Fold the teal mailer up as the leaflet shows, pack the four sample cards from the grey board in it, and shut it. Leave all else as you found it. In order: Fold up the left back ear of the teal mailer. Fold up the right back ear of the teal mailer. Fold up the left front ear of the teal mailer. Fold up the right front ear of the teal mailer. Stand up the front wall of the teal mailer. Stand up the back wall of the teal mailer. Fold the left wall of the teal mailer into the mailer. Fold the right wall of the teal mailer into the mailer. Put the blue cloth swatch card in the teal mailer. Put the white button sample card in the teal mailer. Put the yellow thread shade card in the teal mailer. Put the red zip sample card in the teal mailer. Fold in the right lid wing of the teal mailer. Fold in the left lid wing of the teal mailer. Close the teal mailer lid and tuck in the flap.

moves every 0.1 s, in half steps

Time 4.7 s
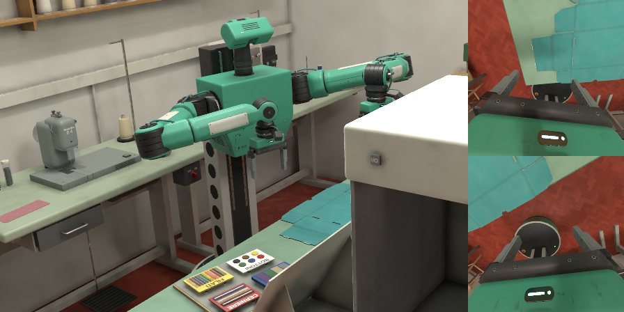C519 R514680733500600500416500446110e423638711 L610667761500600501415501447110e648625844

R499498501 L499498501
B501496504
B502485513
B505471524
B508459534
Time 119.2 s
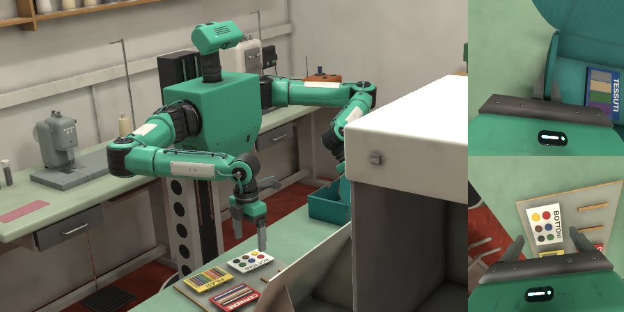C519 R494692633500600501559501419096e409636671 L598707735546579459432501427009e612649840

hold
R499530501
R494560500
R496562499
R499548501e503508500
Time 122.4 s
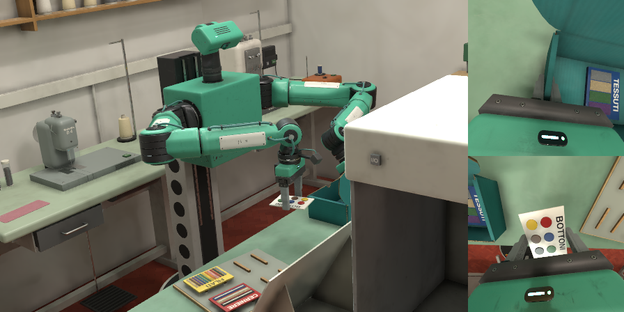C519 R527682672500600500451500413079e435629669 L598707735545579459432501427009e612649840

R561500546500534500500e564492507
R563500548500532500500e571486511
R570498555500520500500
R575498563
R578500569
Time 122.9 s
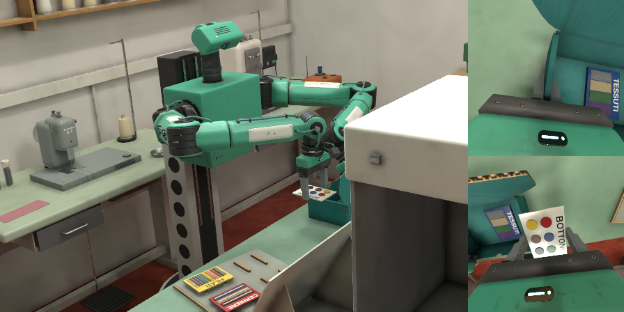C519 R547682688499600500431499428079e456626672 L598707735546579459432501426009e612649840

R577500570e585496528
R576500571501500499500e584496532
R574504570e582498536
R564530560
R550558546
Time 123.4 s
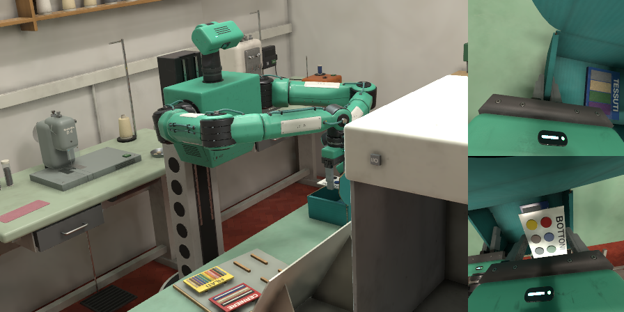C519 R568685706499600500431500428079e478626681 L598707735546579459432500426009e612649840

R526582525
R506592508
R499576501
R497552500e503526500
R497528500e504512501
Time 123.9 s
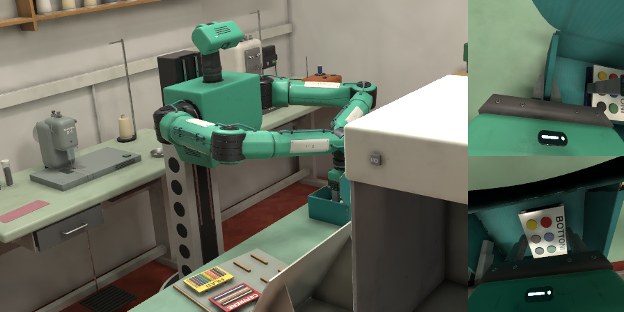C519 R571705710500600500431500428079e483637683 L598707735546579459432500426009e612649840

R500514500500500500515e501506501
R500506500
hold
hold
hold
hold
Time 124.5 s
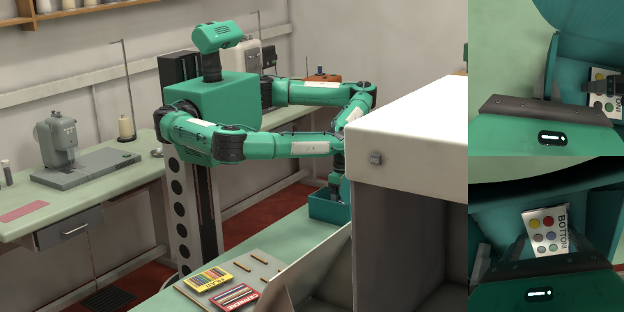C519 R572707710499600500431499428094e484638683 L598707735545579459432500426009e612649840

R499458499501496499500
R497414497501490499500
R489398489501488499500
R476410479500490500500e470452490
R453438459500490500500
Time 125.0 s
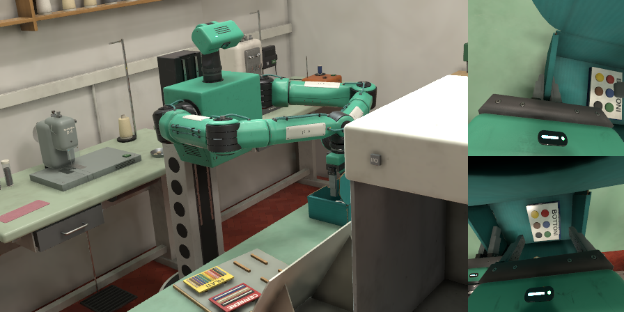C519 R569687707500600500436500423094e479628681 L598707735546579459432500426009e612649840

R432468441500488500500
R423486433500490500500
R420492433500490500503
R422496434501484501500e419504474
R423498433500478503500e422502479
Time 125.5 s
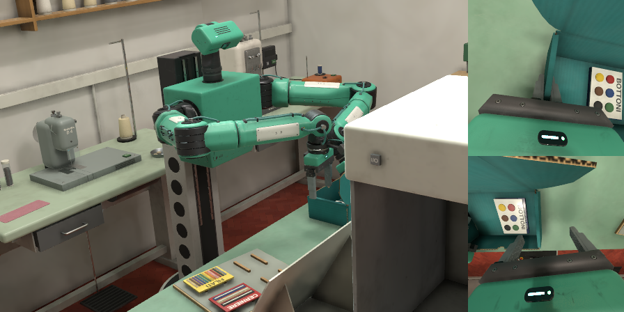C519 R548682690501600500446501416097e456627672 L598707735546579459432501426009e612649840

R424500431499474501500e423504484
R423504430499470501500e424510487
R423504430499468501500e424514489
R424502431500468500500e428512494
R424502431500470500500e429508498
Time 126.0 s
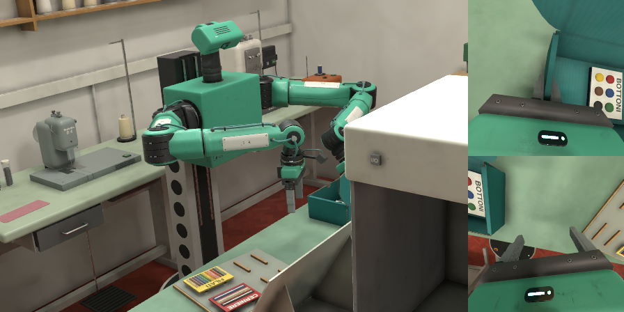C519 R527683670501600500473500404097e433630669 L598707735546579459432501426009e612649840

R424502431499470501500
R424502431499468501500
R424502431499468501500
R424502431499470501500
R424502431500470503500e451506507
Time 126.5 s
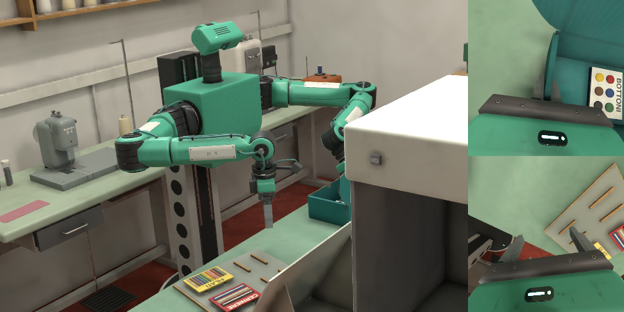C519 R508684652501600500500500400097e414633670 L598707735546579459432501426009e612649840

R424502431500468503500e455502509
R424502431499468501500e453508510
R424502431500468500500e459508510
R426502433500468500500
R426506433499468501500
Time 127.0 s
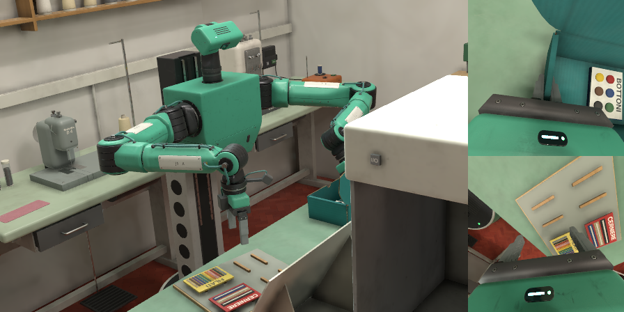C519 R485685631500600501533501406097e401635673 L598707735546579459432501426009e612649840

R426512433499470501500
R432522436499470501500
R439530440499470501500
R456524457499478501500
R474514475500488500500e499500501
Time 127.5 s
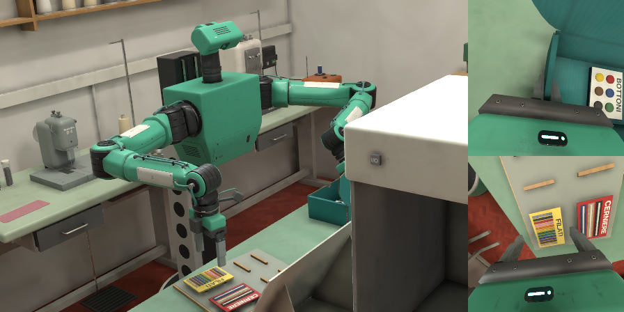C519 R467691614500600501557501418097e396638674 L598707735546579459432501426009e612649840

R490504490e504492499
Re504496499
R501498501499500501500
hold
R500504503
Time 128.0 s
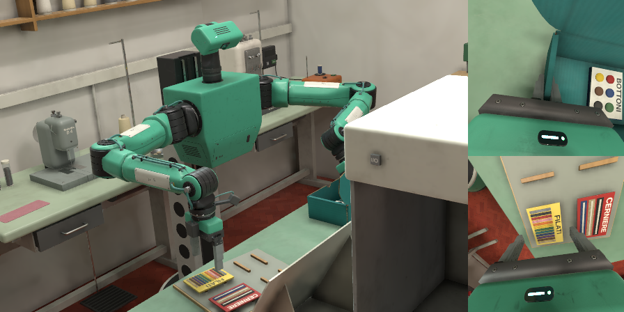C519 R466692612500600500559500419097e396637674 L598707735546579459432501426009e612649840

R500530500
R497556497
R499560499
R499548501
R500526503
